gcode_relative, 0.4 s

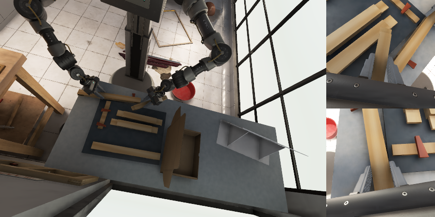R 542 -40 876, 4 62 -79, 96 19 20, 40. L 543 238 935, 39 -48 -78, -77 -63 0, 27. Base. Camera 948 267 1803, -43 10 -90, -23 95 21

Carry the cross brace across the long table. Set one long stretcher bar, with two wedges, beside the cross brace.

T1 G91 G1 X-8.0 Y-10.0 Z8.9 A-0.8 B5.1 C-2.8 S0.3
T2 G91 G1 X0.0 Y0.0 Z0.0 A0.0 B0.0 C0.0 S0.0
